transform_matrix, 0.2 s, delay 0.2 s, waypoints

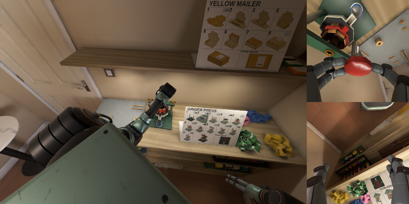R 420 -270 1036, 25 0 -97, 0 100 0, 126, tips 0 -75 146, 12 74 147, -12 74 147. L 511 390 1105, 7 46 -88, -98 21 3, 46, tips 0 33 132, 12 -30 130, -12 -30 130. Base. Head 41 48. Camera 112 52 1705, 50 44 -74, 66 -75 0
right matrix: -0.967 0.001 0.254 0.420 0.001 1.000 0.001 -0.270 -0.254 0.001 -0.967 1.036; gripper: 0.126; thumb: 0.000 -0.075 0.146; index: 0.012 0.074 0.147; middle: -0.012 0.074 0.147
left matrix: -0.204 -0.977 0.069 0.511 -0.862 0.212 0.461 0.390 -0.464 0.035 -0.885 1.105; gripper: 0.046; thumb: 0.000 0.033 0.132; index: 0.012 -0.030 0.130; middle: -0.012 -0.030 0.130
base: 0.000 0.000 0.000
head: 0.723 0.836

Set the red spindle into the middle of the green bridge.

right matrix: -0.967 0.001 0.253 0.420 0.001 1.000 0.001 -0.269 -0.253 0.002 -0.967 1.036
left matrix: -0.204 -0.977 0.068 0.593 -0.862 0.212 0.461 0.387 -0.464 0.036 -0.885 1.119; gripper: 0.032; thumb: 0.000 0.020 0.127; index: 0.012 -0.018 0.127; middle: -0.012 -0.018 0.126
head: 0.721 0.837
